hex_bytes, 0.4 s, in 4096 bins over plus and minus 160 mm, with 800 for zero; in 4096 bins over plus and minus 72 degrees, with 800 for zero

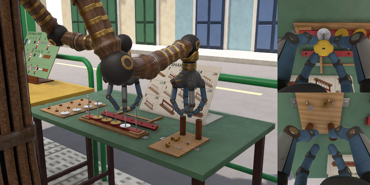R 202 408 1290, 0 100 0, -4 0 100, 39, tips 0 -30 179, 29 0 179, 0 29 179, -29 0 179. L -71 407 1378, 0 100 0, -100 0 -5, 45, tips 0 32 178, 33 0 178, 0 -32 178, -32 0 178. Base. Camera 520, 0 24 97, 100 2 0

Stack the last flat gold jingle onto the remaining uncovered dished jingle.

800800800800800800CBD8008008008008008008008008008008008007FC7F6B01800800800D86800800800800800800800800800800800800800800800
